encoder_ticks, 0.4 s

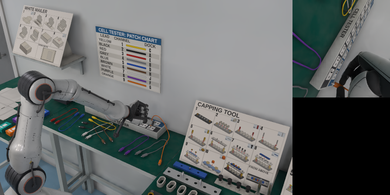R joints 28 12 120 -27 -15 -55, 656 -333 93, 41 -79 -45, 80 55 -25, 0, tips 25 52 154, 26 78 156, 10 64 89, -15 61 79, -31 59 72. Torso joints 380. Base. Camera -620 -691 983, 83 26 -49, 29 -96 -1
2367,2186,3409,1739,1879,1422,0,25,52,154,26,78,156,10,64,89,-15,61,79,-31,59,72,380,0,0,2048

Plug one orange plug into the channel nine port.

2420,2292,3358,1697,1614,1614,0,26,62,150,27,69,152,10,64,89,-15,61,80,-30,59,72,380,0,0,2048
